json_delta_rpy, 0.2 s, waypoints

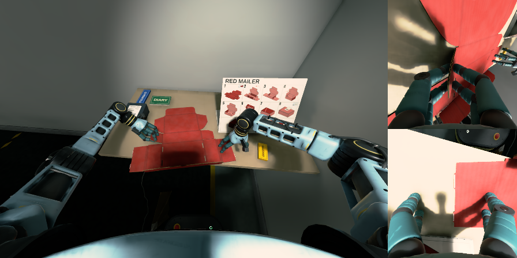R 477 -210 13, 0 2 -100, -14 99 2, 112, tips 19 -66 131, 19 67 130, -19 67 131, -19 -66 131. L 528 213 31, -17 -66 -73, 10 -75 66, 0, tips 19 6 131, 19 -6 131, -19 -8 130, -19 5 130. Base. Head 0 52. Camera 126 0 617, 62 0 -79, 0 -100 0

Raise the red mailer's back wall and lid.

{"right": {"position": {"x": -0.5, "y": -0.3, "z": -7.1}, "rotation": {"roll": -1.1, "pitch": 0.1, "yaw": 0.0}, "grip": 0.91, "thumb": {"thumb_x": -0.1, "thumb_y": 1.7, "thumb_z": 0.5}, "index": {"index_x": 0.0, "index_y": -3.9, "index_z": 1.4}, "middle": {"middle_x": 0.0, "middle_y": -4.5, "middle_z": 1.8}, "ring": {"ring_x": 0.0, "ring_y": 0.3, "ring_z": 0.3}}, "left": {"position": {"x": -3.8, "y": 1.0, "z": 3.0}, "rotation": {"roll": 0.0, "pitch": -8.8, "yaw": 0.0}, "thumb": {"thumb_x": 0.0, "thumb_y": -26.0, "thumb_z": -16.4}, "index": {"index_x": 0.0, "index_y": 35.5, "index_z": -27.7}, "middle": {"middle_x": 0.0, "middle_y": 35.1, "middle_z": -25.8}, "ring": {"ring_x": 0.0, "ring_y": -31.9, "ring_z": -25.0}}}
